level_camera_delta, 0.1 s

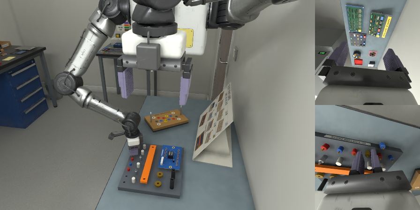R -117 730 818, 0 100 0, -23 0 97, 21. L -4 173 351, 0 100 0, 97 0 -24, 94. Base. Camera 779, 0 50 87, 100 0 0

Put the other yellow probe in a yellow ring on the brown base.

R501509500500500500500 L500500500
